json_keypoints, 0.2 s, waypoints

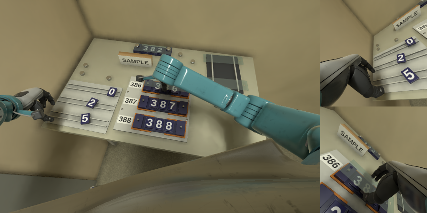R 498 -138 54, 0 -1 -100, 91 -42 1, 49, tips 15 15 124, 21 79 125, 4 79 125. L 454 293 97, 0 0 -100, -100 -1 0, 32, tips 15 -14 124, 15 -79 125, 7 -43 74. Base. Camera 134 -16 555, 46 -12 -88, -25 -97 0
{"right": {"points": [497.1, -137.4, 174.2, 466.2, -123.6, 54.0, 528.9, -152.8, 54.4], "thumb": [15.4, 14.7, 124.1], "index": [20.9, 78.7, 125.1], "middle": [3.6, 78.9, 125.0]}, "left": {"points": [454.1, 293.1, 217.3, 428.2, 292.7, 97.2, 480.3, 293.0, 97.3], "thumb": [14.9, -14.2, 124.0], "index": [15.3, -79.1, 125.1], "middle": [6.6, -43.4, 73.9]}, "base": [0.0, 0.0, 0.000]}

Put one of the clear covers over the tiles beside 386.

{"right": {"points": [500.7, -131.5, 165.4, 475.1, -125.3, 45.2, 525.1, -147.4, 45.8], "thumb": [14.4, 27.7, 122.1], "index": [20.7, 69.9, 124.1], "middle": [3.7, 73.4, 124.0]}, "left": {"points": [453.2, 292.8, 217.9, 427.2, 292.6, 97.9, 479.5, 292.7, 97.9], "thumb": [15.2, -15.1, 124.1], "index": [15.3, -78.0, 125.1], "middle": [6.6, -43.5, 74.0]}, "base": [-0.2, -0.1, 0.000]}
